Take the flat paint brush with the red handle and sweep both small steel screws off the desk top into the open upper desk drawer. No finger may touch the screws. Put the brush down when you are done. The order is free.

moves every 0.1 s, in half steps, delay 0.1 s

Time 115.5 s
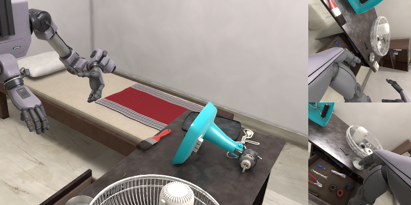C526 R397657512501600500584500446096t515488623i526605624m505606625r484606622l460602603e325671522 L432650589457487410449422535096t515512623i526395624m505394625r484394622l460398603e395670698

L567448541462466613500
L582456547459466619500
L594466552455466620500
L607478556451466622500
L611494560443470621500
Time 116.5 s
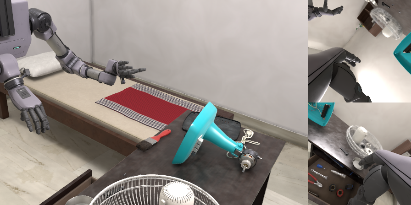C526 R397657512501600500584500446096t515488623i526605624m505606625r484606622l460602603e325671522 L487647619591480464540522589096t515512623i526395624m505394625r484394622l460398603e387671703

L547618509421486603500
L531626490425490601500
L519632472429494601500
L507626459438498596500
L503620457450502592500
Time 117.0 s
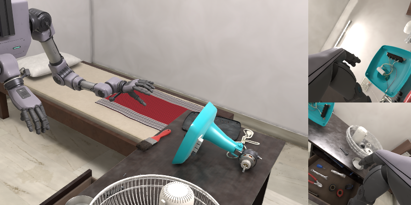C526 R397657512501600500584500446096t515488623i526605624m505606625r484606622l460602603e326671522 L496682619580547463474583548096t515512623i526395624m505394625r484394622l460398603e380681685

L505600475469506584500
L513572507492508571500
L523548540510508557500
L531522565523506542500
L533506579528504533500
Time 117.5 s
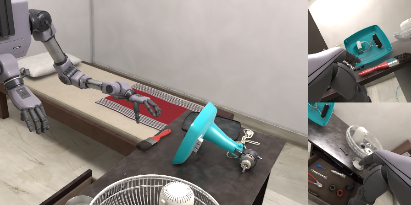C526 R397657512501600500584499446096t515488623i526605624m505606625r484606622l460602603e325671522 L498705619534581452426555540096t515512623i526395624m505394625r484394622l460398603e388679684

L530494587531504529500
L526486590531502525500
L522482586527500521500
L517478577522498520500
L514474571522496518500
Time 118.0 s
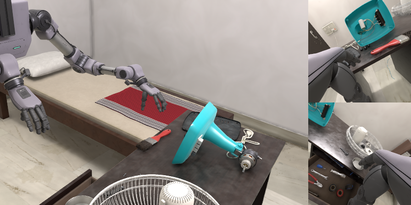C526 R397657512501600500584500446096t515488623i526605624m505606625r484606622l460602603e325671522 L504703643511596475417523551096t515512623i526395624m505394625r484394622l460398603e402667697

L511474563520496516500
L506478554516498514500
L503480546513498511500
L502482536511498507500
L503486526507498505500
